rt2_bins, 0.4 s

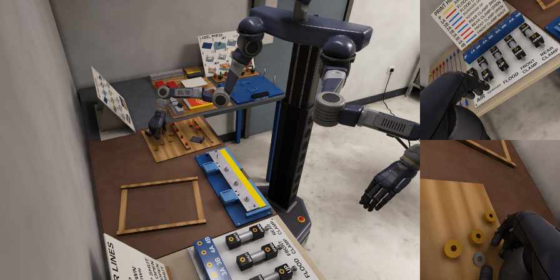R 464 -476 34, 0 0 -100, 93 36 0, 18, tips 17 24 106, 17 70 108, 6 43 74, -10 40 66, -22 39 60. L 401 560 274, 0 0 -100, -92 38 0, 96, tips 15 12 123, 21 -106 124, 4 -106 125, -13 -107 122, -28 -104 102. Base. Camera 1257 632 1014, -58 -55 -60, -68 73 -1

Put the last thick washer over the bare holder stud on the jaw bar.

0 128 129 111 128 128 128 208 128 128 128 128 128 128 128 128 128 128 128 128 128 128 128 128 128 128 128 128 128 0 128 128 128 128 128 128 128 128 128 128 128 128 128 128 128 128 128 128
